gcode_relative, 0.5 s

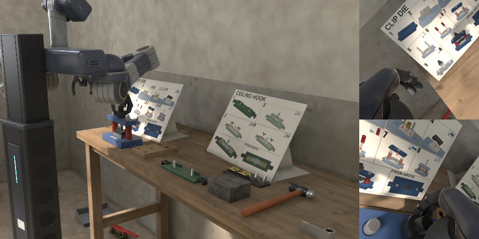R 412 111 148, -1 -2 -100, 77 -64 0, 36, tips 16 20 124, 24 72 125, 6 71 126, -10 43 56, -22 42 51. L 448 449 203, 0 0 -100, -91 42 0, 70, tips 15 -4 125, 24 -89 126, 7 -89 126, -10 -40 66, -22 -39 59. Base. Camera -814 -1274 526, 75 63 -22, 64 -77 0

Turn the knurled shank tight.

T1 G91 G1 X0.7 Y0.5 Z0.7 A-0.1 B0.2 C33.3 S49.1
T1 M100 (thumb) -0.5 -10.1 0.7
T1 M100 (index) 0.8 9.1 0.5
T1 M100 (middle) 0.1 10.0 0.7
T1 M100 (ring) 0.3 -1.0 2.5
T1 M100 (little) 0.1 -2.0 2.0
T2 G91 G1 X0.0 Y0.0 Z0.0 A0.0 B0.0 C0.0 S70.8
